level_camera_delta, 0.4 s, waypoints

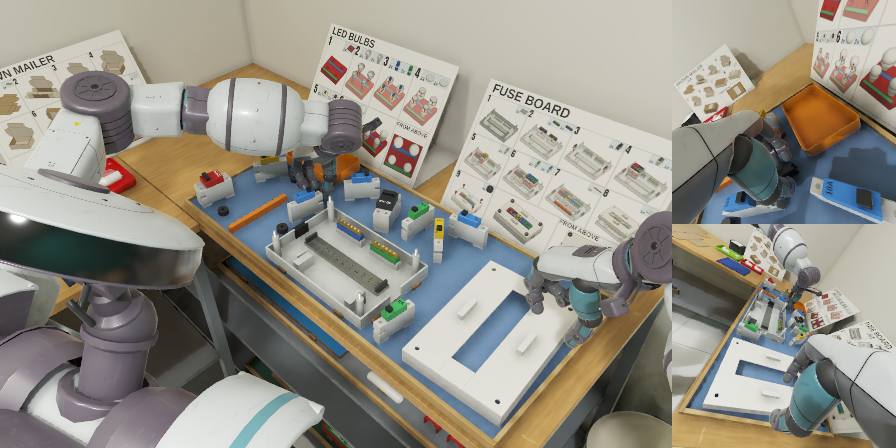R 288 663 536, 0 100 -1, -47 0 88, 30, tips 21 23 153, 22 93 155, 9 54 92. L -89 784 1047, -1 100 0, 71 0 -71, 26, tips 21 -35 153, 33 -81 154, 9 -81 154. Camera 824, -4 65 76, 100 6 0

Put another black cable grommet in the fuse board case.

R500500500500500500499t500500500i500500500m500500500 L500506500500500500485t500492500i500507500m500509500
